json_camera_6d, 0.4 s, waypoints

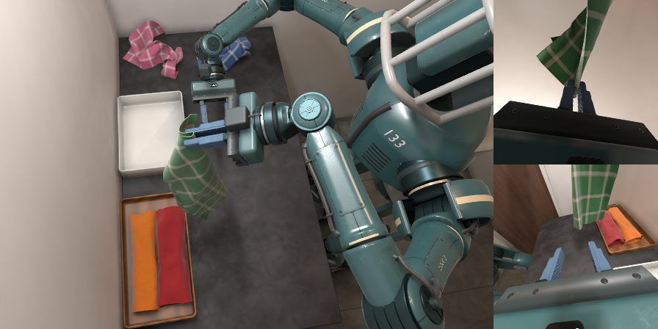R -74 -92 983, 11 99 0, -98 11 -13, 47. L -92 -44 656, -94 15 31, 1 91 -42, 10. Camera 1063, 6 -42 -91
{"right": {"position": [-0.074, -0.092, 0.983], "rotation": [0.131, -0.012, -0.991, -0.985, 0.114, -0.132], "gripper": 0.047}, "left": {"position": [-0.092, -0.044, 0.656], "rotation": [0.340, 0.389, 0.856, 0.007, 0.909, -0.416], "gripper": 0.010}}

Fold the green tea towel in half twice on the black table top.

{"right": {"position": [-0.079, -0.070, 0.988], "rotation": [0.109, -0.105, -0.989, -0.984, 0.129, -0.122], "gripper": 0.047}, "left": {"position": [-0.092, -0.043, 0.655], "rotation": [0.338, 0.396, 0.854, -0.016, 0.910, -0.415], "gripper": 0.005}}
